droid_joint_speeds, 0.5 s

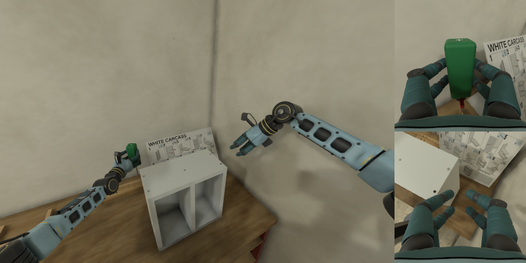R joints 95 41 -82 68 -72 69 -120, 652 -170 351, 34 51 -79, 83 -56 0, 20, tips 18 -18 131, 19 18 131, -19 18 131, -19 -19 131. L joints 54 34 -58 49 79 11 72, 791 325 224, 99 -10 -3, -10 -99 -2, 35, tips 19 24 129, 19 -27 131, -19 -26 131, -19 25 131. Torso joints 790. Base. Head -1 27. Camera 148 -1 681, 89 -1 -45, -1 -100 0

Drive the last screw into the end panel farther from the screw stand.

[0.00, 0.00, 0.00, 0.00, 0.00, 0.00, 0.00, 0.83, 0.000, 0.000, 0.000, 0.000, 0.000, 0.000, 0.000, 0.000, 0.000, 0.000, 0.000, 0.000, 0.02, -0.02, -0.10, -0.08, -0.08, 0.07, 0.15, 0.82, 0.000, 0.000, 0.000, 0.000, 0.000, 0.000, 0.000, 0.000, 0.000, 0.000, 0.000, 0.000, 0.000, 0.000, 0.000, 0.000, 0.00, 0.00]
